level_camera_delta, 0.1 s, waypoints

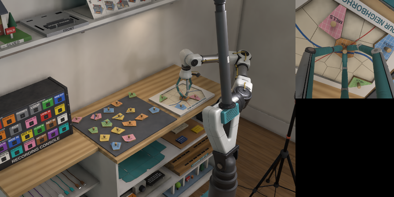R 247 1301 2118, 0 100 0, -73 0 -68, 14, tips 0 -14 199, 12 6 199, -12 7 199. Base. Camera 1332, 0 53 85, 100 0 0

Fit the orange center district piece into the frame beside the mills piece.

R497485498500499501516t500491500i508505501m492504501
